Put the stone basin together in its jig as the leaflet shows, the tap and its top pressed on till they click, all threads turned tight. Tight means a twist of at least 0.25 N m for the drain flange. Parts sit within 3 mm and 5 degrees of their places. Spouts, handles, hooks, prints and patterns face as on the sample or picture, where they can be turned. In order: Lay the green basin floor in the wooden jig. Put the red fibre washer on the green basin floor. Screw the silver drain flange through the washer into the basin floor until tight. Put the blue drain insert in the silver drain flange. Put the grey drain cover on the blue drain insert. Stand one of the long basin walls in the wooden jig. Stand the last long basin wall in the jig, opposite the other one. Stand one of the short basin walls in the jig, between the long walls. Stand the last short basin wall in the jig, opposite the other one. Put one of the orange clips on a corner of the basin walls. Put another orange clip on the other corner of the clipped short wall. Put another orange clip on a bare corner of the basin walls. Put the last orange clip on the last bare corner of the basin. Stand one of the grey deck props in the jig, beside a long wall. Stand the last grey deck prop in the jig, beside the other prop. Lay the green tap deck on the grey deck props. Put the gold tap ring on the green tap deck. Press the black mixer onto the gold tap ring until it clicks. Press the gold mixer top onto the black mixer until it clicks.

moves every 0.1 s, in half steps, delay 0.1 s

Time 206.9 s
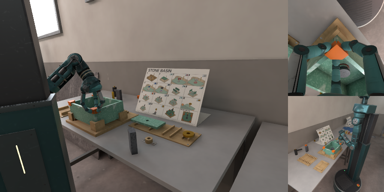C515 R436566439501600498411502546027t500479651i519511651m481511652e372542417

Ri501500500m499500500
Rt500499500i501501500m499501500
Rt500499500i501501500m499501500
Rt500497500i502501500m498501500
Rt500493501i505503500m495503500
Rm495503500
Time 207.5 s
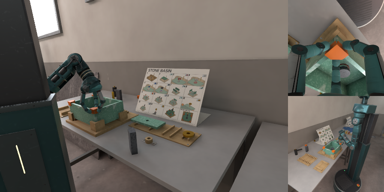C515 R436566439501600498411502546035t500475651i522513652m478513652e372542417

Ri504502501
hold
hold
R500480500t500497500i502501500m498501500
R497460503500498500500
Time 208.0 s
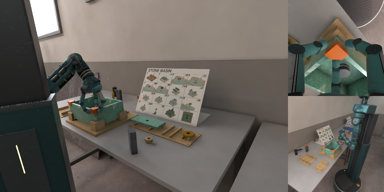C515 R436566439501600498411502546044t500471652i526515653m474515652e373542418

R486456523500490500500
R474464547502480500500
R461478571504470501500
R452490583504464501500
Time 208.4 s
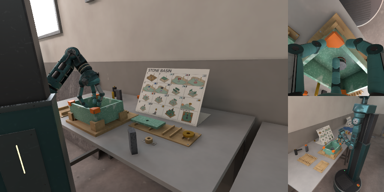C515 R433558444501600498408502539048t500468652i528516652m472516652e376543420

R444498589504462501500
R442500589504462501500
R437502587504460499500
R430502588506460500500
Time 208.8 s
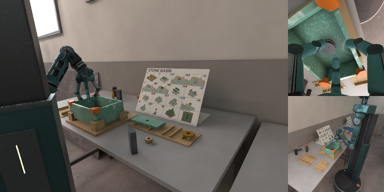C515 R421557464502600501401502510048t500468652i528516652m472516652e377542422

R425500586506462500500
R419500583504462499500
R414500577504462499500
R409498574504464499500
